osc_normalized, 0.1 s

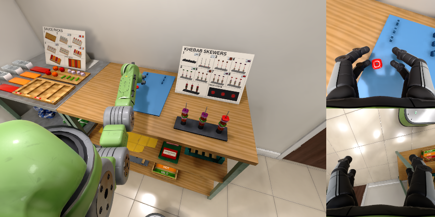R 369 -437 760, 0 0 -100, 0 100 0, 126, tips 18 -74 147, 18 74 147, -18 74 147, -18 -74 147. L 732 587 921, 59 37 -71, 54 -84 0, 50, tips 18 33 146, 18 -33 147, -18 -33 147, -18 33 146. Base. Head 29 46. Camera 105 40 1488, 61 33 -72, 48 -88 0

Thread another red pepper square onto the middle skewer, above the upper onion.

[0.000, 0.000, 0.000, 0.000, 0.000, 0.000, -1.00, 0.000, 0.000, 0.000, 0.000, 0.000, 0.000, 0.000, 0.000, 0.000, 0.000, 0.000, 0.000, -0.004, 0.007, -0.006, 0.000, 0.000, 0.000, 0.20, 0.000, 0.000, 0.000, 0.000, 0.000, 0.000, 0.000, 0.000, 0.000, 0.000, 0.000, 0.000, 0.000, 0.000, 0.000, 0.000, 0.000]
